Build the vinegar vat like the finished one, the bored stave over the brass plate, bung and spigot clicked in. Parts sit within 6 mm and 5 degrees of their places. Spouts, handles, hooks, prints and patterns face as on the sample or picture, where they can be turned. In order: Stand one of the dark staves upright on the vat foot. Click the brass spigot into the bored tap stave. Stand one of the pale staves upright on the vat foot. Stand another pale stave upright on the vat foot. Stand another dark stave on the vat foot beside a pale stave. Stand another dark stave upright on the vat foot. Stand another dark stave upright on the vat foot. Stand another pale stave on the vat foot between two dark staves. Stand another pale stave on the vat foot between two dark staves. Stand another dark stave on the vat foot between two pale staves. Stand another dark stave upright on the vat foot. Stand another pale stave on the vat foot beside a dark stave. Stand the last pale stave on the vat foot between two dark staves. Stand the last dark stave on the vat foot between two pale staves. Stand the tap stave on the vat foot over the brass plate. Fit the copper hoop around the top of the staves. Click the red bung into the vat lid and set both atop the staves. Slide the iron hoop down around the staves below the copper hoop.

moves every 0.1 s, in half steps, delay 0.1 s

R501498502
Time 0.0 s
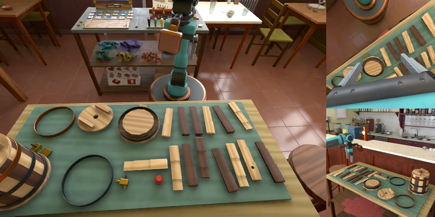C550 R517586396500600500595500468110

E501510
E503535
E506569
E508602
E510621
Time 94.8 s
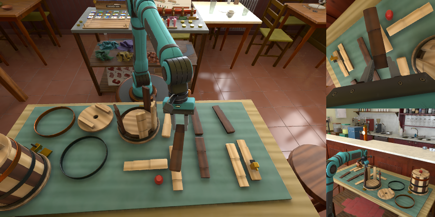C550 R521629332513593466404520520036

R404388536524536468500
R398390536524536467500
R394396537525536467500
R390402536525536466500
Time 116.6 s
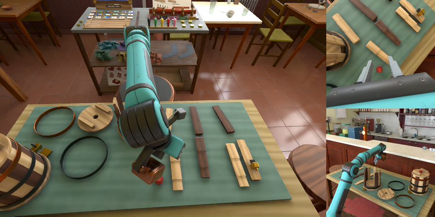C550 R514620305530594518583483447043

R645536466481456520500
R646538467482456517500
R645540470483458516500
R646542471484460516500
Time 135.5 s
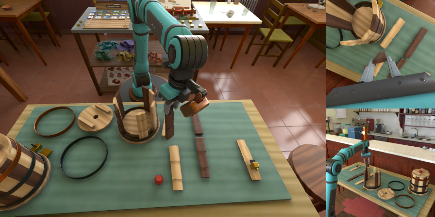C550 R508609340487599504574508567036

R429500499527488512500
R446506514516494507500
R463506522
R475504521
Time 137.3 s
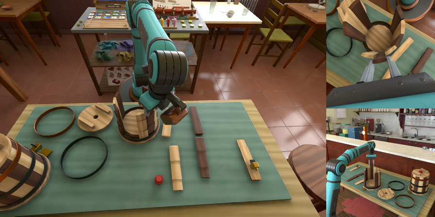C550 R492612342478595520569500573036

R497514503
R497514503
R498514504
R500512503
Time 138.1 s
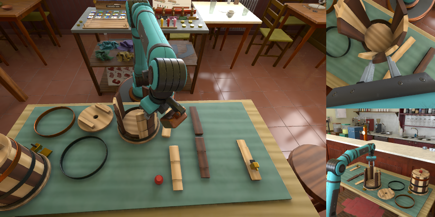C550 R492617342478595520569500573036

hold
hold
R498498504500500500510
hold
hold
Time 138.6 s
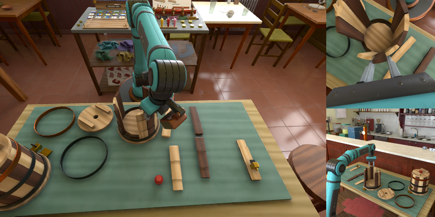C550 R492618341478595521569500573037

hold
R499496501
R504492496
R512486489
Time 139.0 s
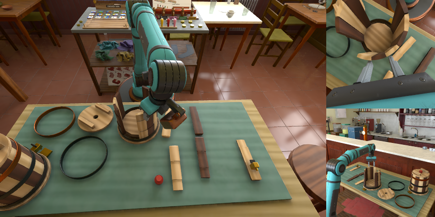C550 R492618342478595521569500573046

R523476481
R533470471500502500500
R549474459499508499500
R564486448496518498500
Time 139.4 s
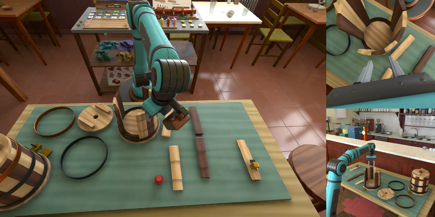C550 R495615339478595521569500573046

R581506437496528498500
R593524429494536497500
R603540424494544497500
R610552420493550496500
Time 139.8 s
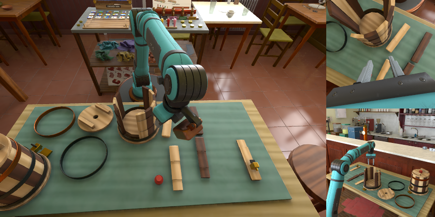C550 R505615330481596521576501564046

R614562418492552497500
R616568418491554496500
R614574419491554495500
R610578421491554496500
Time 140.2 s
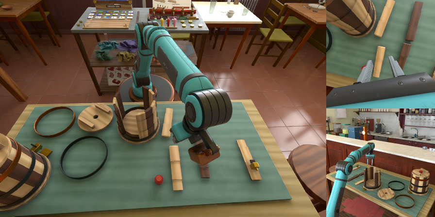C550 R522624318488597522590502543046

R605580429491552495500
R595580435493548496500
R581576445493542496500
R564570456494534497500
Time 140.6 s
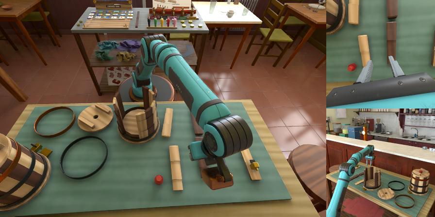C550 R537634307495598520598501519046

R543564471496524498500
R523554485
R508542494
R502526500
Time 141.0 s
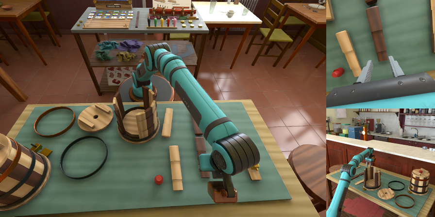C550 R547647300499598518600500501046

R500514502
hold
hold
hold
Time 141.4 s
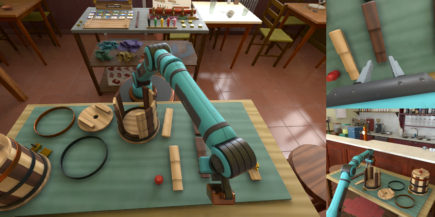C550 R547650300500598518600500500046

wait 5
R498510502
R498524502
R498538502
R500542502498500500500
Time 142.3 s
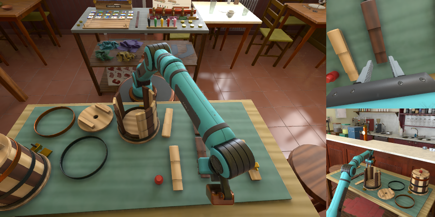C550 R547652300500598518600500500046

R500538502
R500530502
R498520502
R498512502
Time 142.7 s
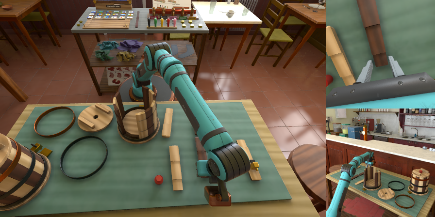C550 R547659300500598517600500500046

hold
hold
hold
R500498504500500500460
R500498502500500500460
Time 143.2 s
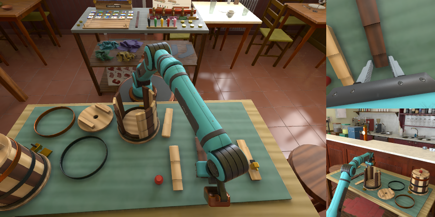C550 R547660300500599517600500500046

R500498502500500500460
R498498502500500500490
R498492502500500500490
R498486502500500500490
R498472502
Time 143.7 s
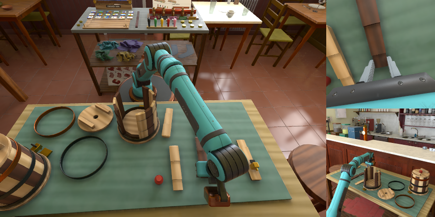C550 R547660300500599517600500500036

R500454504
R494434508498500498500
R486416514492498494500
R474398524486498490500
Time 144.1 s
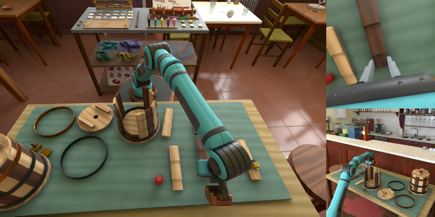C550 R547655300500599517600500500036

R462384532480496484500
R454374542474496480500
R445368547468496476500
R439364551463496475500
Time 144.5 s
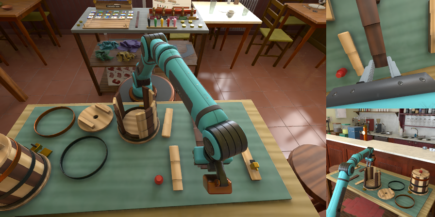C550 R543640303506599509600494502036

R434362554459496473500
R434364555457494472500
R431364556454494471500
R430366557452494472500
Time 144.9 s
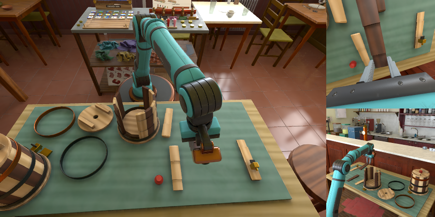C550 R535623310518598492598482506036

R426366557452494473500
R422368559451494474500
R419370559451494477500
R414374562451496479500
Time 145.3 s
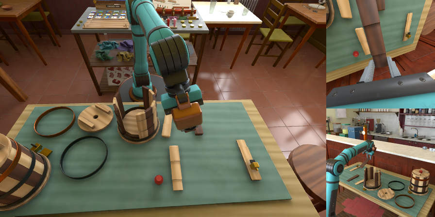C550 R523601319534588467594470517036

R409378565451496482500
R404386567450498484500
R398396570450498486500
R392414574451498489500
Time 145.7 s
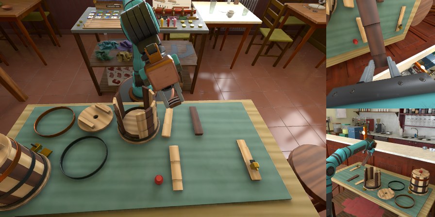C550 R510583327544573448590466527036

R388436577451498494500
R386462580452500497500
R386486582452502501500
R390510586455504505500
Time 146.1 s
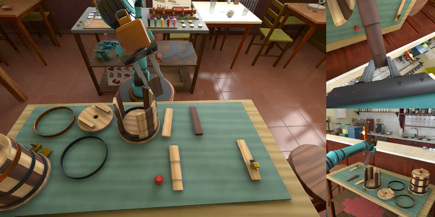C550 R494572338548555432588470537036

R397532590457504508500
R406552596459506508500
R418572601463508509500
R432586603465508508500
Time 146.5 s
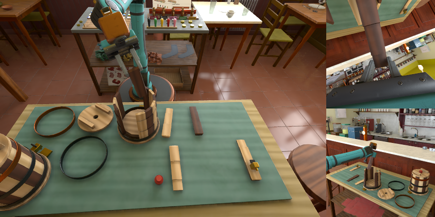C550 R478575351546539420589481541036

R446596603469508510500
R459602595472508509500
R471602590476508509500
R479598578480508506500
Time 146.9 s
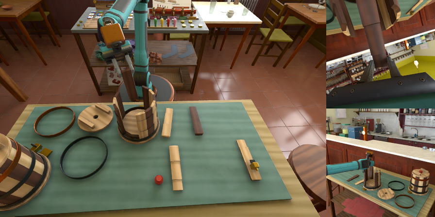C550 R469588366541526412591492540036

R488590564484508506500
R495576543490506504500
R500560522
R504542506
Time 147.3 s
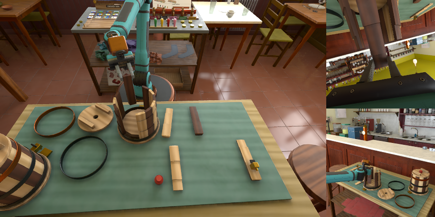C550 R466603376537518409593499537036

R503528497
hold
R503506499
hold
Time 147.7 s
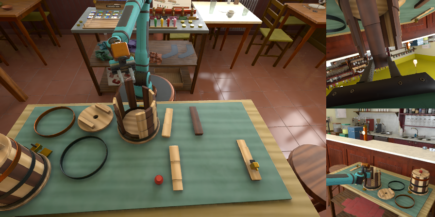C550 R466608377536518408593500536036

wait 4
R502498501
hold
R502500501
hold
hold
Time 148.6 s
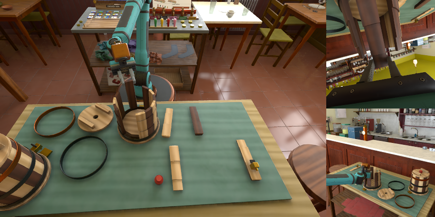C550 R467609376536518408593500536036

R501498503
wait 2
R501500503
R501504503497500501500
R502508501
R502512501
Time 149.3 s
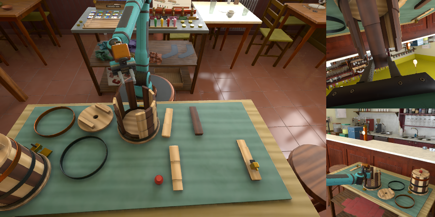C550 R467609377536517408593500537036

R502514501
R501514503
R501514503
R501514503
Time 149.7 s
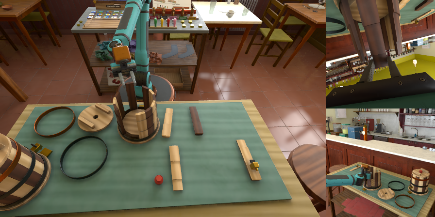C550 R467612376536517408593500536036

R501514503
R499514502
R499514502
R499516502
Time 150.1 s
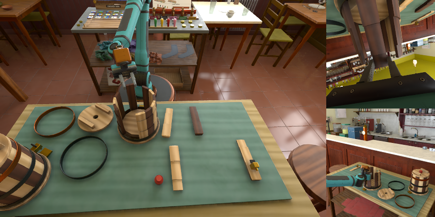C550 R467614376536517408593500536036

R501514503
R501510503
hold
hold
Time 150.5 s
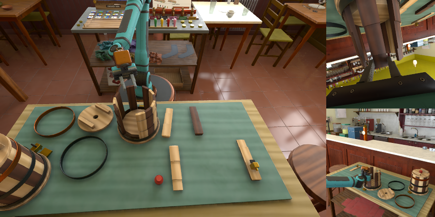C550 R467617377536517408593500536036

hold
R499498502500500500510
hold
hold
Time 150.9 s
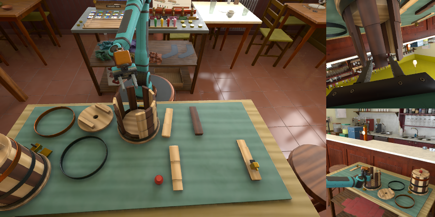C550 R467617377536517408593500536046

R499492508
R495486517
R490476532
R487466544502500501500
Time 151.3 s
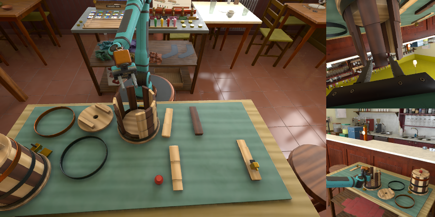C550 R467616378536517408593500537046

R492456553510502502500
R500450554519506501500
R511452549525508501500
R520456544527512502500
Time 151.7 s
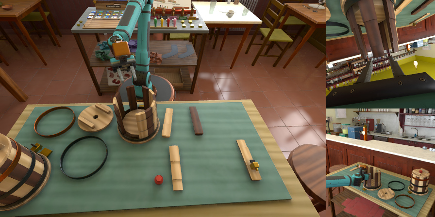C550 R466610385535522409593499536046

R525464535526512505500
R532474529525514507500
R537482521523514508500
R542490513521514507500
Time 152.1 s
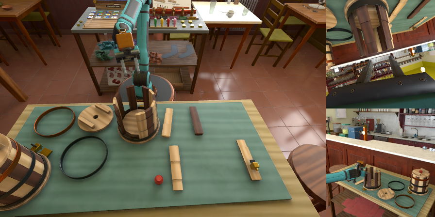C550 R470605390529535411595496530046

R544498507519512508500
R547504503516512509500
R550512498512512509500
R553516494510512509500
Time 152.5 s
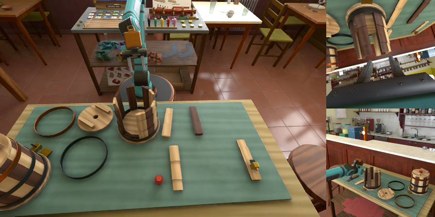C550 R476605391521545413597498523046

R556524490508514510500
R558528488506514509500
R560534487502514509500
R564538484501516508500
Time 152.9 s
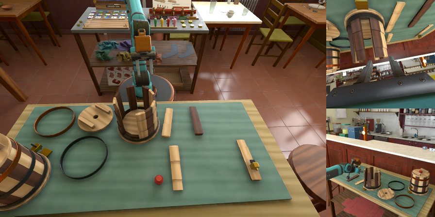C550 R484609390513550414599502516046

R565544484497516508500
R567548483495518507500
R566554481489518505500
R568560482488518503500
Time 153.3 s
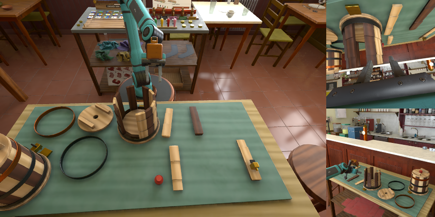C550 R494616387503550413600506507046

R567568480482518501500
R567574480478518499500
R564580479474518498500
R562586481470518495500
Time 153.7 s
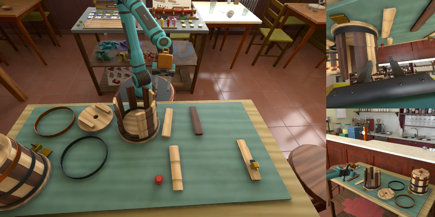C550 R502625384495544410600508498046

R555590481468516491500
R545590485467512490500
R531578489475508490500
R518564496
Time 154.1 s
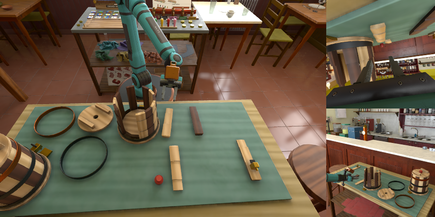C550 R511640381487528405599503488046

R508544499
R502530502
R500516502
hold
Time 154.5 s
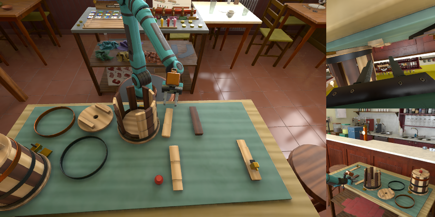C550 R513648380487524404599500486046

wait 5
R498498502
hold
hold
R498512502
R498526500
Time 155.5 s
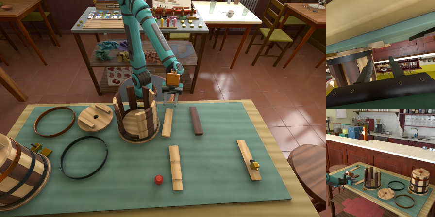C550 R513648380487524404599500486046

R498540500
R500544500
R500540502
R500532502
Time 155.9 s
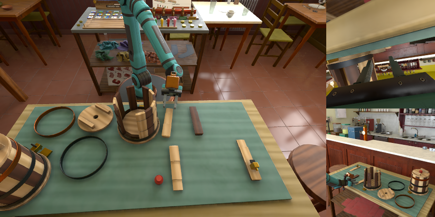C550 R513653380487524404599500487046

R498522502
R498514502
hold
R500502502
